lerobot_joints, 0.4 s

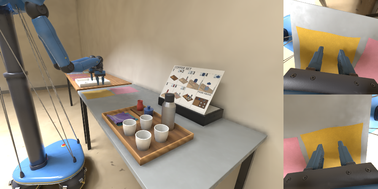R joints -27 16 88 0 -104 -63, 480 -12 939, -1 -1 -100, -100 -1 1, 39. L joints 1 8 99 0 -107 -91, 480 224 940, 0 0 -100, 100 0 0, 39. Torso joints 798. Base. Camera 106 -1315 1233, 53 80 -30, 84 -55 2
{"right_j1.pos": -27.1, "right_j2.pos": 15.7, "right_j3.pos": 88.3, "right_j4.pos": -0.1, "right_j5.pos": -104.3, "right_j6.pos": -63.4, "right_grip.pos": 41, "left_j1.pos": 1.2, "left_j2.pos": 7.7, "left_j3.pos": 99.1, "left_j4.pos": 0.2, "left_j5.pos": -106.6, "left_j6.pos": -91.1, "left_grip.pos": 41, "t1.pos": 797.6, "forward.pos": 0.0, "left.pos": 0.0, "turn_left.pos": 0.0}

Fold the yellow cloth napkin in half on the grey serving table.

{"right_j1.pos": -27.6, "right_j2.pos": 15.4, "right_j3.pos": 75.6, "right_j4.pos": -0.1, "right_j5.pos": -91.4, "right_j6.pos": -63.5, "right_grip.pos": 41, "left_j1.pos": 0.3, "left_j2.pos": 6.1, "left_j3.pos": 87.8, "left_j4.pos": 0.2, "left_j5.pos": -93.8, "left_j6.pos": -89.5, "left_grip.pos": 41, "t1.pos": 797.7, "forward.pos": 0.0, "left.pos": 0.0, "turn_left.pos": 0.0}
